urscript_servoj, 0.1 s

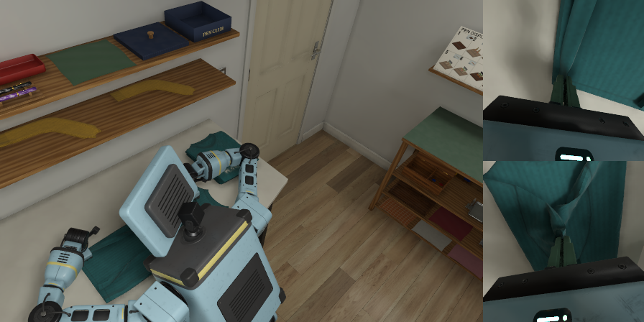R joints 132 63 -92 133 -80 92 -9, 380 -253 86, 0 1 -100, -98 18 0, 3. L joints 121 46 -91 105 79 -79 -41, 566 214 43, 27 -6 -96, -94 19 -28, 4. Torso joints 360. Base. Camera -364 554 1456, 37 -62 -70, -81 -57 8
servoj([2.3006, 1.0915, -1.6044, 2.3158, -1.4034, 1.6082, -0.1601]) # right
rq_move(248) # right
servoj([2.1168, 0.8082, -1.5870, 1.8311, 1.3724, -1.3740, -0.7242]) # left
rq_move(246) # left
set_torso([0.360])
set_base([0.000, 0.000, 0.0000])

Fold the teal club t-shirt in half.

servoj([2.2477, 1.1121, -1.6280, 2.3868, -1.4683, 1.5678, -0.1130]) # right
rq_move(242) # right
servoj([2.0992, 0.8356, -1.5910, 1.8851, 1.3173, -1.3373, -0.6869]) # left
rq_move(255) # left
